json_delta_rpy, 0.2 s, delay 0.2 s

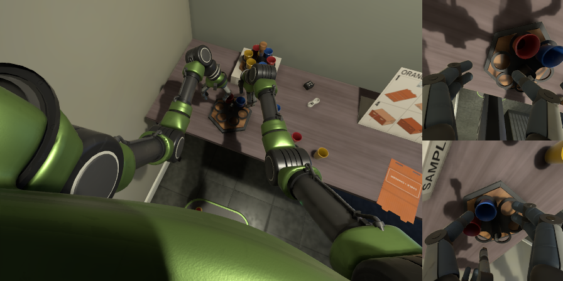R 663 59 930, -2 -2 -100, -76 -65 3, 64, tips 0 -41 145, 12 40 147, -12 40 147. L 616 191 939, 0 2 -100, 18 -98 -2, 68, tips 0 43 146, 12 -42 147, -12 -42 147. Base. Camera 91 22 1716, 37 13 -92, 34 -94 0

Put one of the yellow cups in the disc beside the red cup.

{"right": {"position": {"x": -13.4, "y": -45.2, "z": 2.7}, "rotation": {"roll": 0.0, "pitch": 0.1, "yaw": 3.0}, "grip": 0.54}, "left": {"position": {"x": -1.5, "y": -45.3, "z": 4.5}, "rotation": {"roll": 0.1, "pitch": 0.0, "yaw": 1.5}}}
